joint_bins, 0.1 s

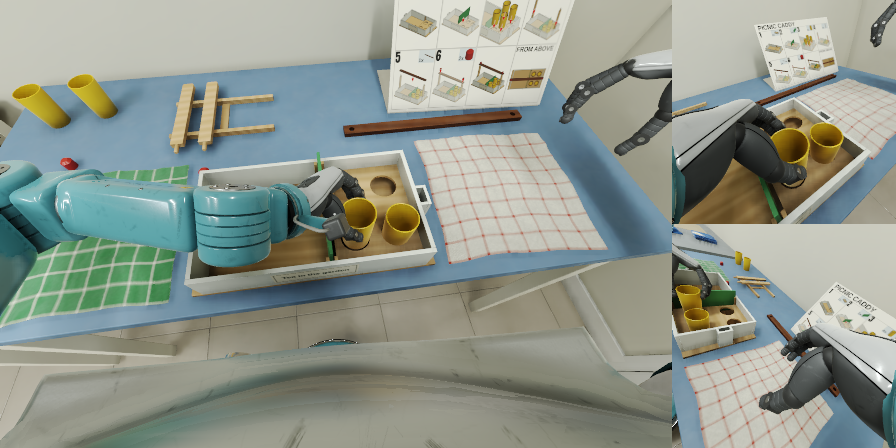R joints 110 89 -96 92 126 -72 -28, 430 -426 203, -19 29 -94, 82 57 0, 70, tips 15 4 124, 21 89 125, 4 90 125. L joints 74 27 -88 137 24 -75 113, 358 -57 116, -9 -57 -82, -99 15 0, 51, tips 16 -11 125, 21 -77 126, 5 -77 125. Torso joints 273. Base. Camera 146 -5 489, 47 -4 -88, -8 -100 0

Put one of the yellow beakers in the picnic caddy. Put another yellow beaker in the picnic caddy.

128 128 128 128 128 128 128 187 128 128 128 128 128 128 128 128 128 127 128 127 127 127 129 128 95 128 128 128 128 128 128 128 128 128 128 128 128 128
